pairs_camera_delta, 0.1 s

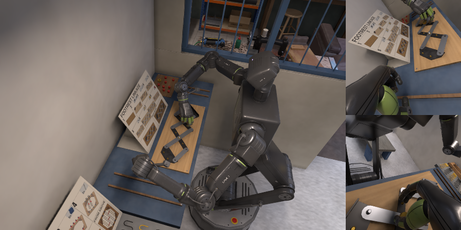R 91 40 1527, -4 70 71, 35 68 -65, 37, tips 16 20 125, 24 72 125, 7 71 125, -10 40 66, -22 39 60. L -132 267 1174, -4 70 71, 17 71 -69, 18, tips 17 -24 106, 17 -70 108, 6 -43 74, -10 -40 66, -21 -39 60. Base. Camera 1950, 4 -70 -71

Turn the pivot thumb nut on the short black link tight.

R: position x=-2 y=+13 z=-13 rotation rx=+0.0 ry=+0.0 rz=-0.1 grip=-3 thumb thumb_x=-1 thumb_y=+3 thumb_z=+0 index index_x=+0 index_y=-1 index_z=+0 middle middle_x=+0 middle_y=+0 middle_z=+0 ring ring_x=+0 ring_y=+0 ring_z=+0 little little_x=+0 little_y=+0 little_z=+0 | L: position x=+0 y=+0 z=+0 rotation rx=+0.1 ry=+0.0 rz=+0.0 grip=+1 thumb thumb_x=+0 thumb_y=+1 thumb_z=+0 index index_x=+0 index_y=-1 index_z=+0 middle middle_x=+0 middle_y=+0 middle_z=+0 ring ring_x=+0 ring_y=+0 ring_z=+0 little little_x=+0 little_y=+0 little_z=+0 | base forward=+0 left=+0 turn_left=+0.0
